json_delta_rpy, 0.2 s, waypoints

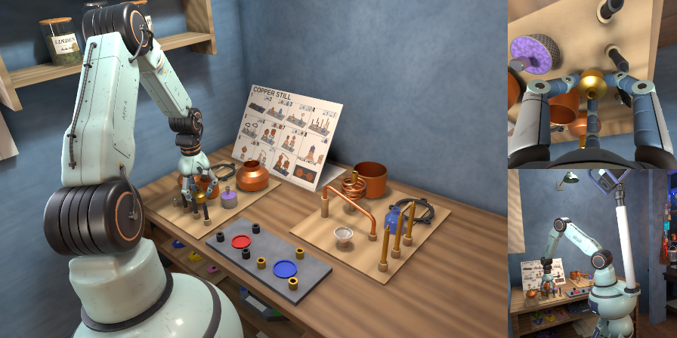R 273 -393 841, 1 0 -100, 72 70 1, 40, tips 0 -29 146, 24 14 146, -24 14 146. Base. Camera -579 149 1472, 64 -59 -49, -71 -70 -8

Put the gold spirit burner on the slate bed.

{"arm": {"position": {"x": -1.4, "y": -0.2, "z": 50.0}, "rotation": {"roll": 0.0, "pitch": 0.0, "yaw": -6.0}, "grip": 0.18, "thumb": {"thumb_x": 0.0, "thumb_y": 10.6, "thumb_z": -3.7}, "index": {"index_x": -11.8, "index_y": -6.6, "index_z": -5.1}, "middle": {"middle_x": 12.1, "middle_y": -7.5, "middle_z": -5.3}}, "base": {"forward": 0.0, "left": 0.1, "turn_left": 0.0}}
